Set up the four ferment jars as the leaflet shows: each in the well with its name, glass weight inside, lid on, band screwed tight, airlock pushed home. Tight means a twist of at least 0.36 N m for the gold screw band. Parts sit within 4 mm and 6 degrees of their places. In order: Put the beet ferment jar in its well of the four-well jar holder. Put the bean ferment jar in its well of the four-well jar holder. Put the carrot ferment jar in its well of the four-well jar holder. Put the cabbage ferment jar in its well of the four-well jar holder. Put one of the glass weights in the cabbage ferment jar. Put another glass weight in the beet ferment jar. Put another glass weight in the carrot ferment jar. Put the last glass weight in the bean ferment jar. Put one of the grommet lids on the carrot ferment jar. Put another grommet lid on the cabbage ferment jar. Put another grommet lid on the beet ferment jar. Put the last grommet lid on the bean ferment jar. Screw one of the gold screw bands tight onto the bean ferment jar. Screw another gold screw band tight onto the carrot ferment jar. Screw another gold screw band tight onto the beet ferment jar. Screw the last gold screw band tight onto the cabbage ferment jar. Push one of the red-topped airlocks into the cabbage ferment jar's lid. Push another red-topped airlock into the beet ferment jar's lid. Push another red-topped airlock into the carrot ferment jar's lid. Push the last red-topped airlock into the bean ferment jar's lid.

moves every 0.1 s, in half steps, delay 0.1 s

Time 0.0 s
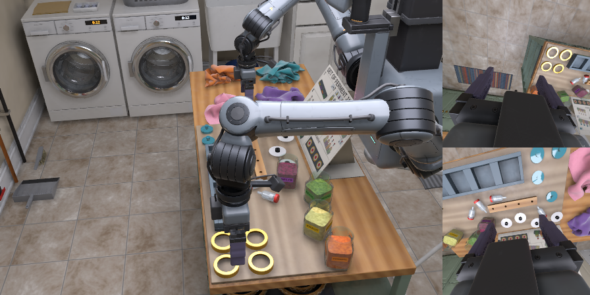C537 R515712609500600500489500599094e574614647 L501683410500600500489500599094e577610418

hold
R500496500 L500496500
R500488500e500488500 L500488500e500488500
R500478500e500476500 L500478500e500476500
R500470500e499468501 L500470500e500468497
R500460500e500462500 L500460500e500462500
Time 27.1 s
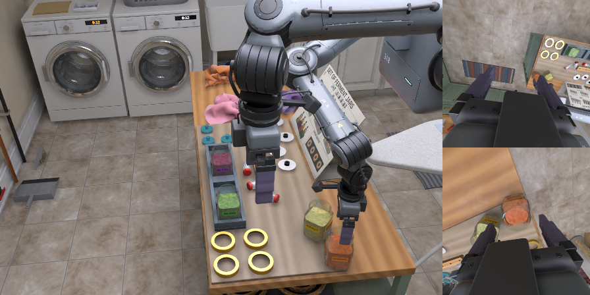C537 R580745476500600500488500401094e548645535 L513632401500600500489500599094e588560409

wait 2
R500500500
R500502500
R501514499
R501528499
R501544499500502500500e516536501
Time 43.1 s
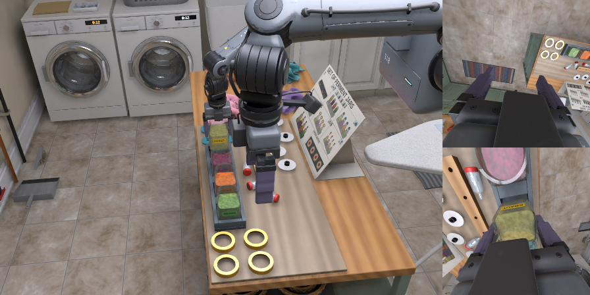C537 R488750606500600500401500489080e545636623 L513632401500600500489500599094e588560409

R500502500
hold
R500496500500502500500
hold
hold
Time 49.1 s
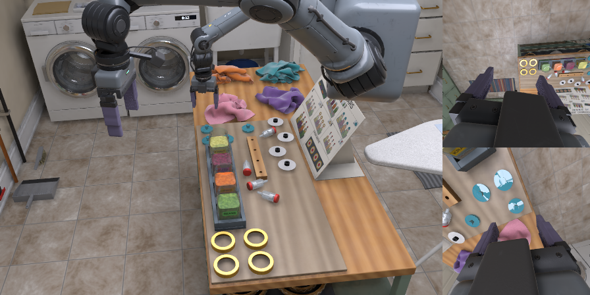C537 R473750655501600500401501515076e533638658 L444632452500600500515500599094e518560440

R501570499500500500464
R499540501
R499516501
R500504503501500501500
hold
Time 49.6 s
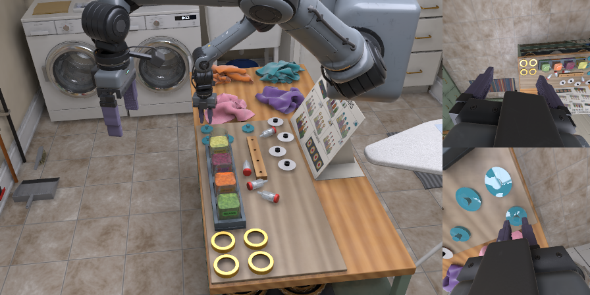C537 R473766655501600500401501515025e530649649 L444632452500600500515500599094e518560440

hold
hold
R500512500
R500524500
R500532497
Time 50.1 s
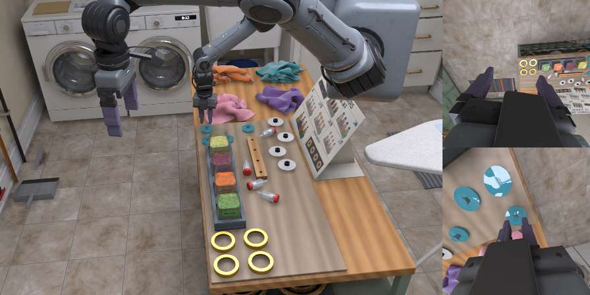C537 R473767655500600500401500515025e530649648 L444632452500600500515500599094e518560440

R499530499
R501520499
R500506500
hold
hold
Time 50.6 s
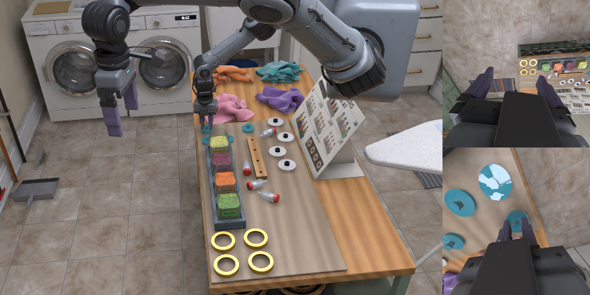C537 R474774654500600500401500515025e529654643 L444632452500600500515500599094e518560440

R500500500500500500475
hold
hold
hold
hold
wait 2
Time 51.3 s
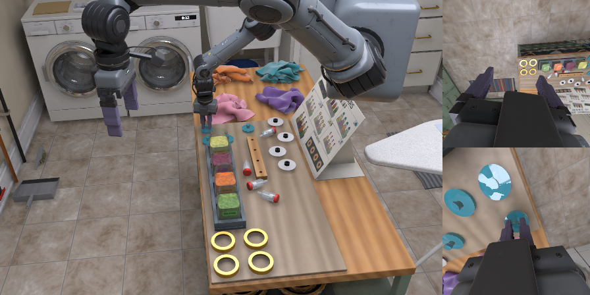C537 R474774654500600500401500515017e529654643 L444632452500600500515500599094e518560440

hold
R501460496
R503418489e520430568
R507394476e523420571
R515396448e526430556
R523410422e519446538
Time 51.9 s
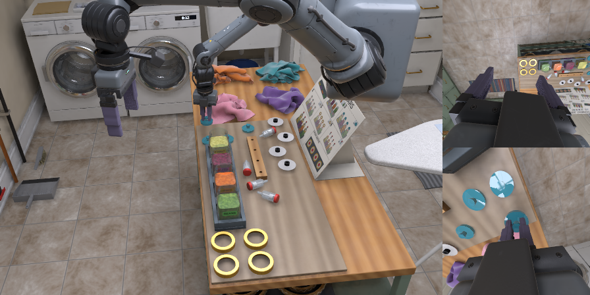C537 R474759651500600501401500515016e532643655 L443632452500600500515500599094e518560440

R526428405
R530442392
R532450388
R532452388
R530458392
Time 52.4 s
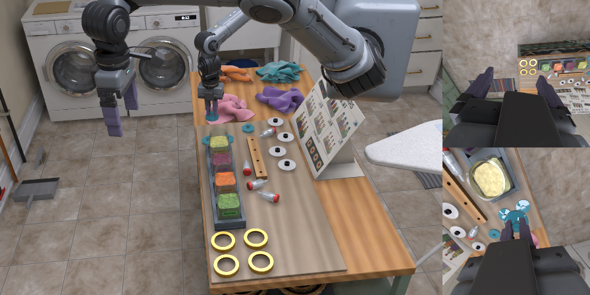C537 R482739625500600500401500515016e535633660 L444632452500600500515500599094e518560440

R525486415e473498476
R516514440
R510522470
R503518491
R500510500
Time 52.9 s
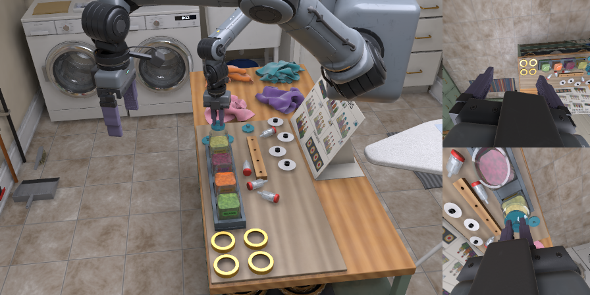C537 R488737605500600500401500515016e529634655 L444632451500600500515500599094e518560440

R500506500
hold
hold
hold
R499508501
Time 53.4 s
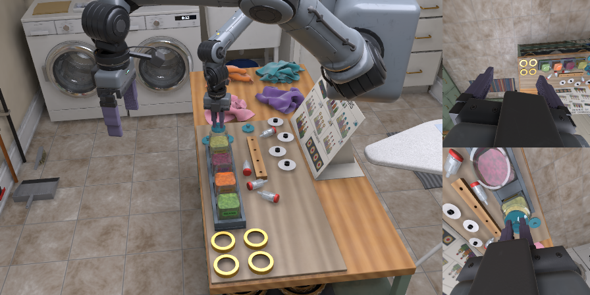C537 R488739605500600500401500515016e529635655 L444632452500600500515500599094e518560440

R499520501501500499500
R500534500
R500542500
R503546500
R500544500
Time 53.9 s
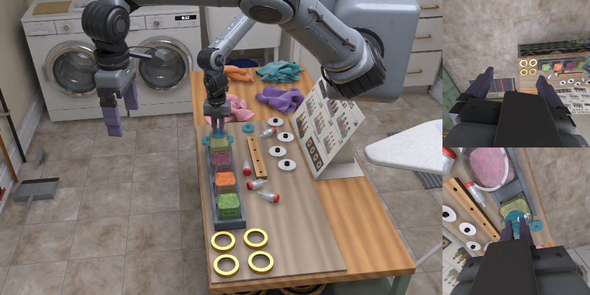C537 R488747605501600501401501515016e529639652 L444632452500600500515500599094e518560440

R500530500
R500514500
hold
hold
R500502500500500500510
R500502500500500500509
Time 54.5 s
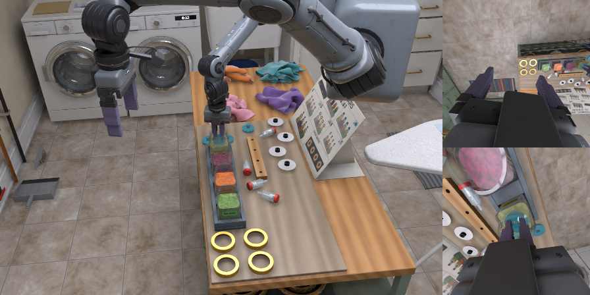C537 R488753605501600501401501515016e528643651 L444632452500600500515500599094e518560440

hold
hold
hold
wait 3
R500472500
R501446504
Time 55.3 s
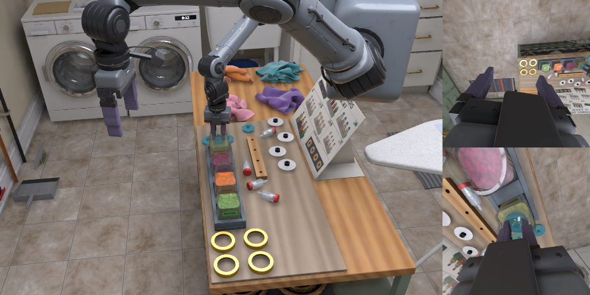C537 R488753605501600501401501515025e528643651 L444632452500600500515500599094e518560440

R514440528
R533452555e543462553
R549484579e561474560
R554516590e571490559
R560534593e575494555
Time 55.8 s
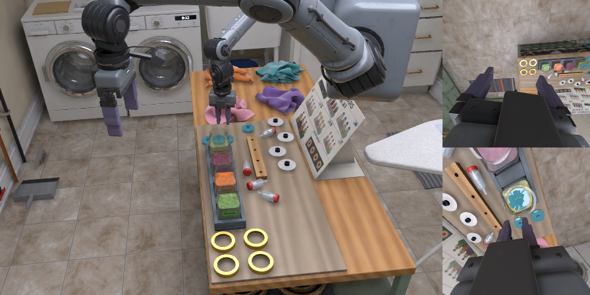C537 R494741616500600501401500515025e537635662 L443632452500600500515500599094e518560439

R560534596499500501500
R557532596
R559534594
R553546589
R549560579
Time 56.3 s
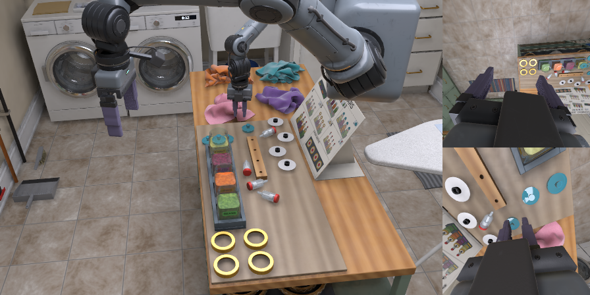C537 R511750643500600500401500515025e558634675 L444632452500600500515500599094e518560440

R532566551
R516562524e491520492
R504542507
R500516503
R500504500
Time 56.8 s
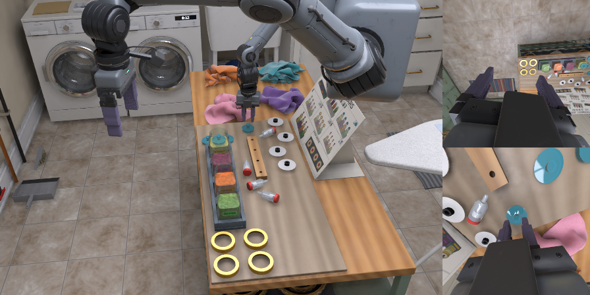C537 R518766655500600500401500515025e562639675 L444632451500600500515500599094e518560440

hold
hold
hold
R500512500
R499524499
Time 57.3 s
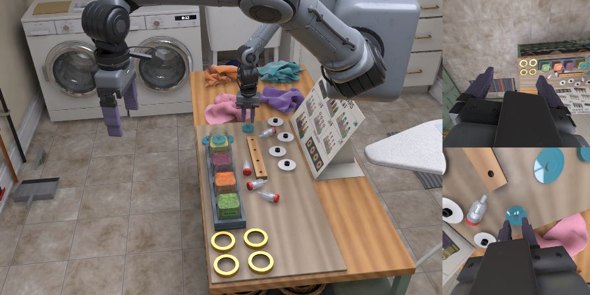C537 R518767655500600500401500515025e561640674 L444632452500600500515500599094e518560440

R500532497
R500530500
R500518500
R500506500
hold
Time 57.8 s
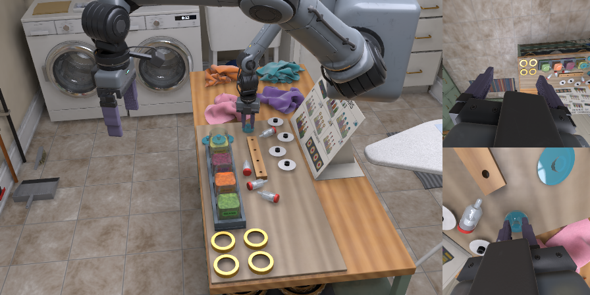C537 R518773655500600500401500515025e559643672 L444632452500600500515500599094e518560440

hold
R500500500500500500475
hold
hold
hold
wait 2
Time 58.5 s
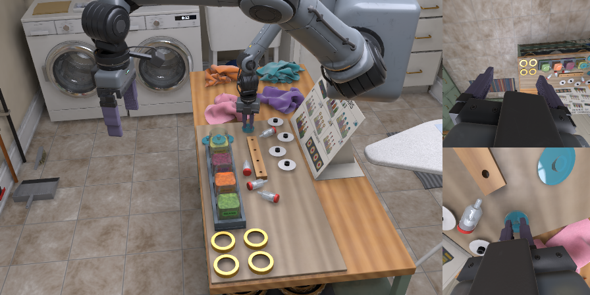C537 R518774655500600500401500515017e559643672 L444632452500600500515500599094e518560440

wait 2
R499462496
R497424492
R490406479
R483406455
R473418431e484472502
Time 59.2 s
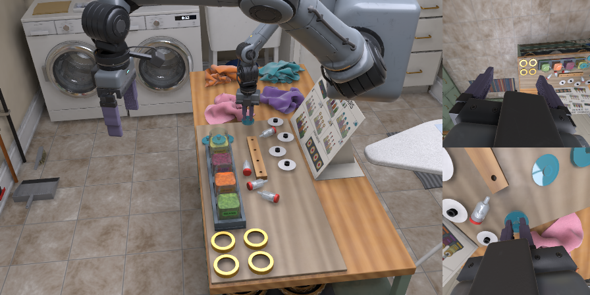C537 R517760652500600500401500515017e563636676 L444632452500600500515500599094e518560439

R467434414e457482489
R464452403
R462462398
R462466396
R462466396
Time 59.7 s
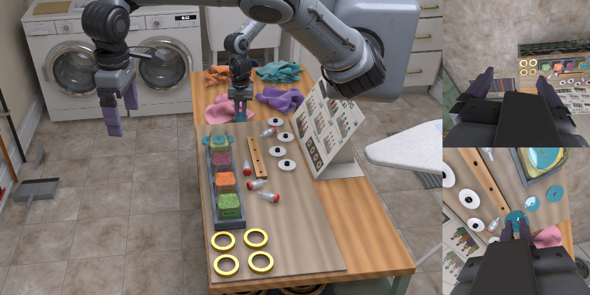C537 R509743628500600500401500515017e552633672 L444632452500600500515500599094e518560440

R462468396e423502450
R464468397e422496443
R462466398
R461468397
R462474396e427492420
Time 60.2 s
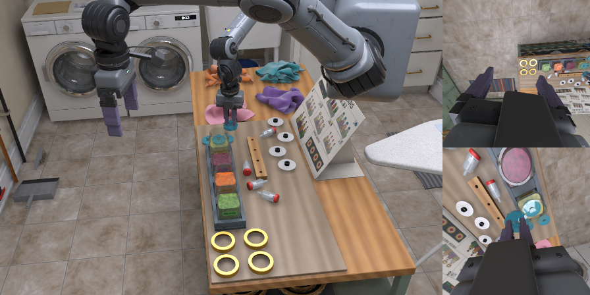C537 R498734599500600500401500515017e531634657 L444632452500600500515500599094e518560440

R465484401e430480414
R475516431e453498431
R487544465
R497542486
R500524497
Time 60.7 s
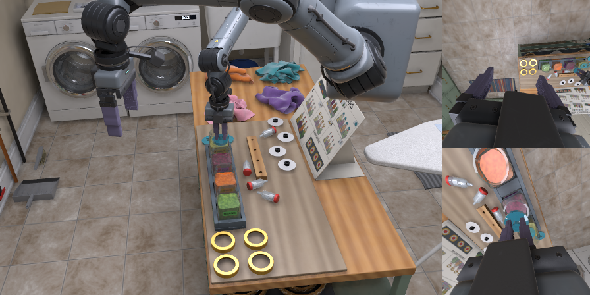C537 R491735578501600500401500515017e517634638 L444632452500600500515500599094e518560440

R499510501
R500504503
R500502500
hold
hold
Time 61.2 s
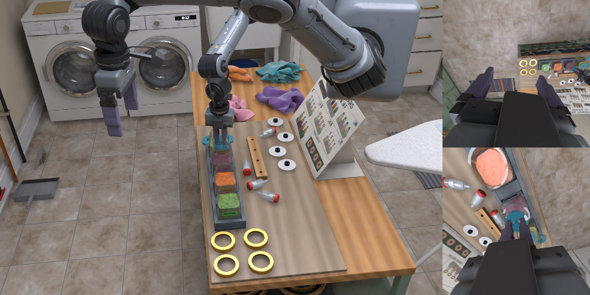C537 R491738577500600500401500515017e517636637 L444632452500600500515500599094e518560439

hold
R501510501
R501522501
R500534500
R499542499
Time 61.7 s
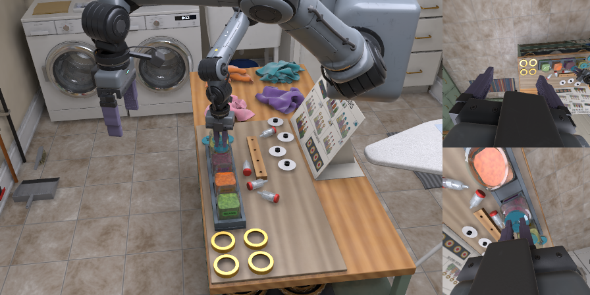C537 R491742577500600500401500515017e517638637 L444632452500600500515500599094e518560439

R501546499
R500544500
R500530500
R500514500500500500500
hold
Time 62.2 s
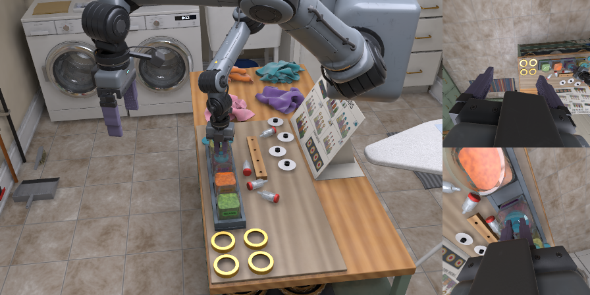C537 R491752577500600500401500515017e518644634 L444632452500600500515500599094e518560440

hold
R500500500500500500510
R500500500500500500509
hold
hold
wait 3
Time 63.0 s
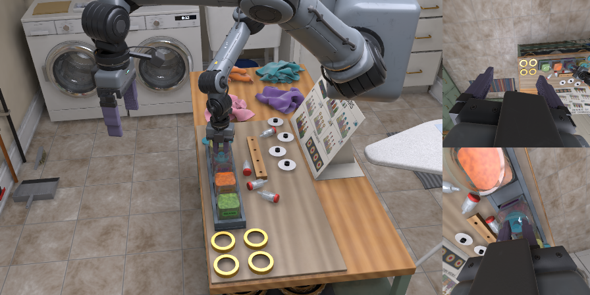C537 R491753577500600500401500515026e518645634 L444632452500600500515500599094e518560439

hold
R500474500
R499448507
R488446538e505456535
R481458574
R474476603
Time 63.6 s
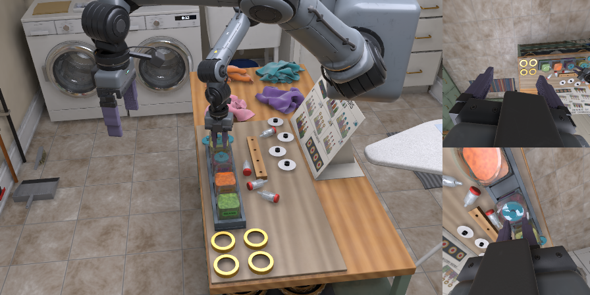C537 R489743583500600500401500515026e518639638 L444632451500600500515500599094e518560439

R470492616
R468498620
R468500620
R468512620e529488534
R471532612e519500518
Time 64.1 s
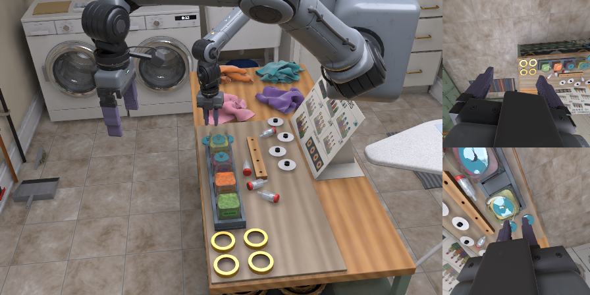C537 R480741616501600500401501515026e528633654 L444632452500600500515500599094e518560440

R478566588e506526497
R485594558e493550476
R492596528e488556466
R497582509e491550466
R500550500
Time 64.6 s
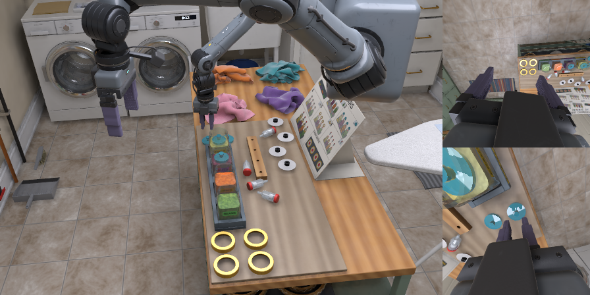C537 R476762634501600500401501515026e528641651 L444632452500600500515500599094e518560440

R500520497
R499504499
hold
hold
hold
R501512501
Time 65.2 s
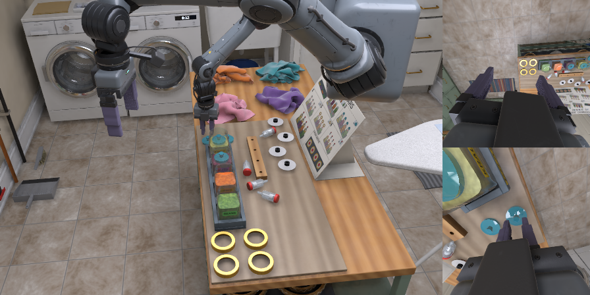C537 R476766633501600500401500515026e528646648 L444632452500600500515500599094e518560440

R501526501
R501534499
R500532497
R500518500
hold
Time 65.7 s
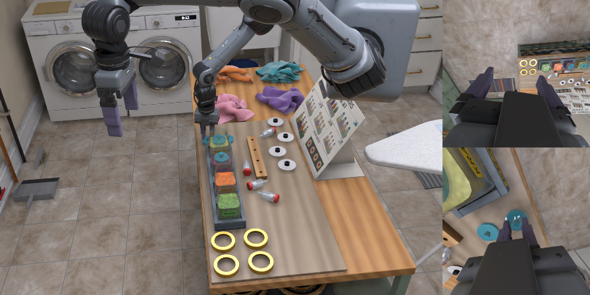C537 R476773633501600500401501515026e527650644 L444632452500600500515500599094e518560440

R500500500
hold
hold
hold
R499500501499500501475
hold
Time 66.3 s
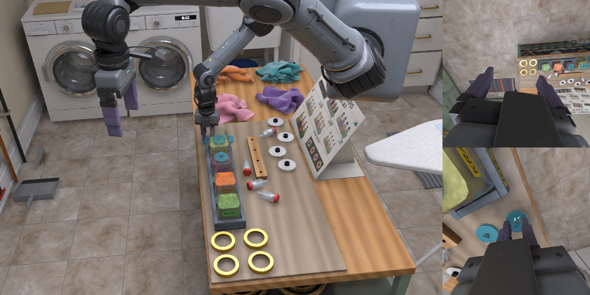C537 R476774633500600500401500515026e527651644 L444632452500600500515500599094e518560440

R500500500500500500500
hold
hold
hold
hold
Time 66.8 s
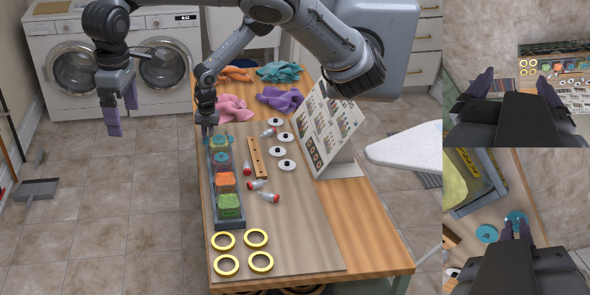C537 R476774633500600500401500515017e527651644 L444632452500600500515500599094e518560440

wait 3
R500458500
R500416500
R500388500e513426552
R504382487e510424544
R508390460
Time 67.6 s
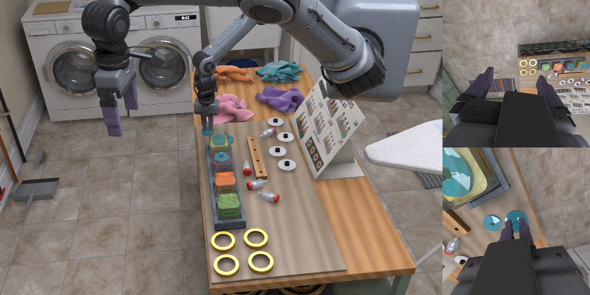C537 R476758633500600500401500515016e529640653 L444632452500600500515500599094e518560440

R514408432
R520438405
R525464387
R527484378e463500461
R526492377
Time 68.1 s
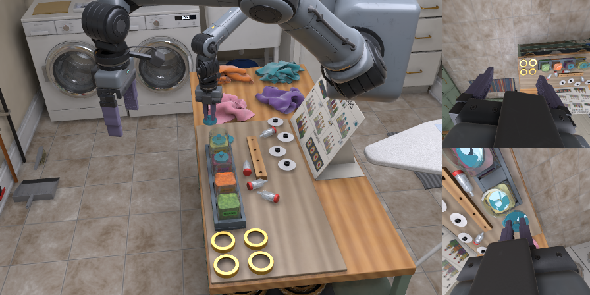C537 R481737613500600500401500515016e528630655 L444632452500600500515500599094e518560440

R524492378
R524492378
R524494378
R524492378
R527492378e460510410
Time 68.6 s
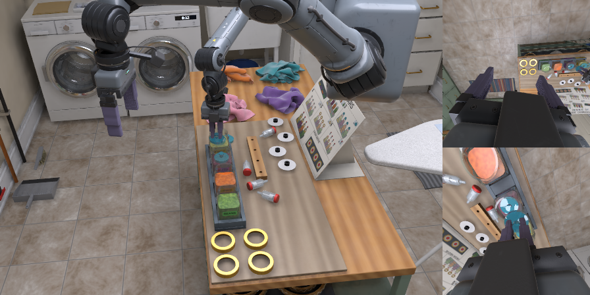C537 R488734579500600500401500515016e517634638 L444632452500600500515500599094e518560440

R524496384
R519508406
R515520433
R507522467
R501518490
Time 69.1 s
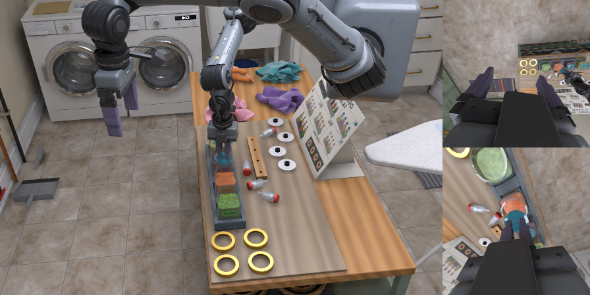C537 R494736551500600500401500515016e509639616 L444632452500600500515500599094e518560440

R500512500
hold
hold
hold
R500510503
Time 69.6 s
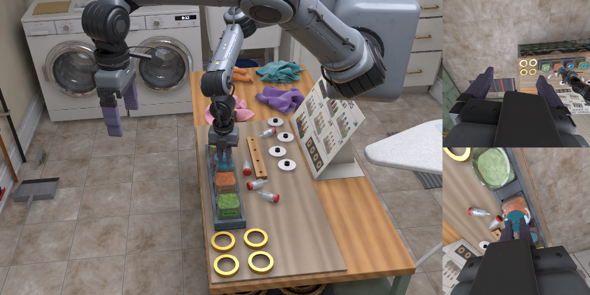C537 R494738549500600500401500515016e510640615 L444632452500600500515500599094e518560440

R500520503
R500534500
R500544497
R500548500
R500542500
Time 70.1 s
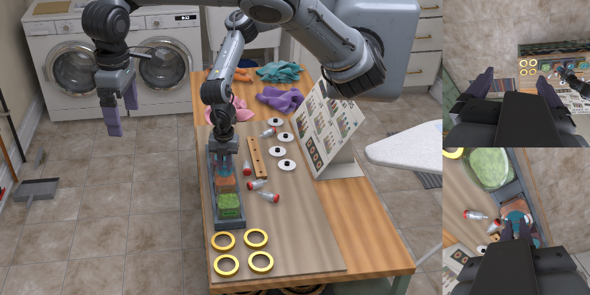C537 R494747550500600500401500515016e511645613 L444632452500600500515500599094e518560440

R500528500
R500514500
R501506501
R500502500
hold
hold
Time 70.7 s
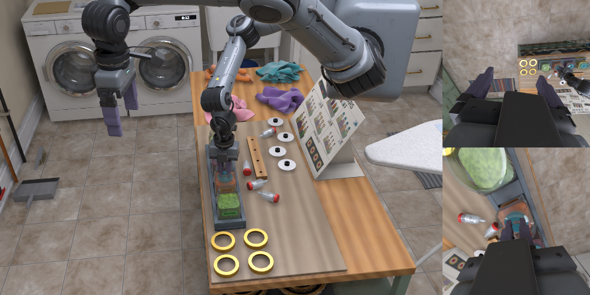C537 R494753550500600500401500515016e512648612 L444632452500600500515500599094e518560440

R500500500500500500510
R500500500500500500509
hold
hold
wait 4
R500474500e493480501
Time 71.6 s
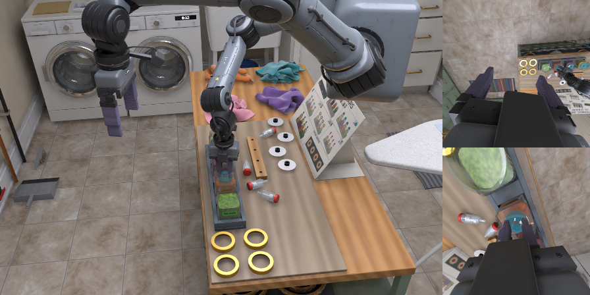C537 R494753550500600500401500515025e512648612 L444632452500600500515500599094e518560440

R500448506
R499440538
R503450574
R502470603
R502494617e533476597
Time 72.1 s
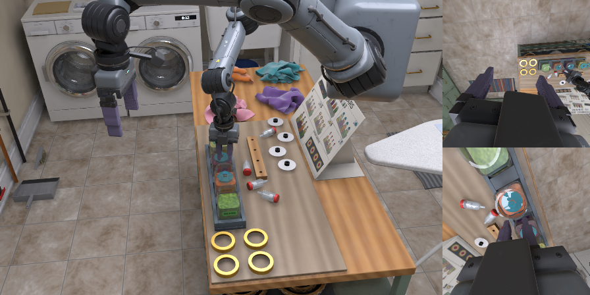C537 R494740561500600500401500515025e512641622 L444632452500600500515500599094e518560439

R504504624
R502504623
R502504623
R504504624e557478579
R504504624e560474573
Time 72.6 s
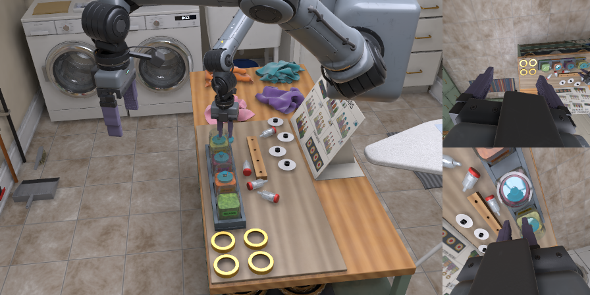C537 R495741595500600500401500515025e524635649 L444632452500600500515500599094e518560439

R501506624
R501516622
R502532615
R504564593
R503590565e507534496
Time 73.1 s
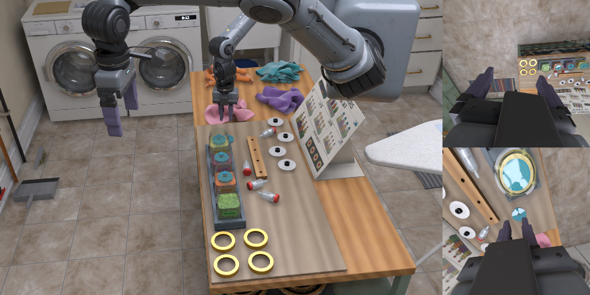C537 R495747629500600500401500515025e540632665 L444632452500600500515500599094e518560440

R502592535e489540480
R499578513
R499548501
R501520499
hold
